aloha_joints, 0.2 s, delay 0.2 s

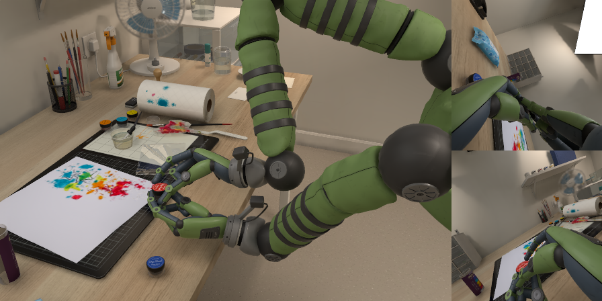R joints 39 55 25 131 22 -102 31, 613 -404 121, 88 -13 -46, -3 -98 21, 24, tips 16 15 148, 15 71 144, 6 36 71. L joints -37 102 9 65 1 -77 76, 608 -416 111, 32 -91 26, -95 -32 4, 10, tips 15 -27 148, 13 -66 145, 6 -37 67. Torso joints 475. Camera 821 330 646, -37 -78 -50, -90 43 1
[-0.639, 1.780, 0.151, 1.132, 0.010, -1.336, 1.318, 0.08, 0.015, -0.027, 0.148, 0.013, -0.066, 0.145, 0.006, -0.037, 0.067, 0.678, 0.967, 0.435, 2.280, 0.377, -1.773, 0.540, 0.20, 0.016, 0.015, 0.148, 0.015, 0.071, 0.144, 0.006, 0.036, 0.071, 0.475]

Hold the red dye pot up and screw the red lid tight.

[-0.639, 1.780, 0.153, 1.136, 0.013, -1.342, 1.315, 0.00, 0.013, -0.051, 0.145, 0.019, -0.028, 0.128, 0.007, -0.036, 0.066, 0.679, 0.968, 0.427, 2.278, 0.359, -1.772, 0.544, 0.32, 0.014, 0.003, 0.146, 0.015, 0.077, 0.144, 0.006, 0.035, 0.077, 0.475]
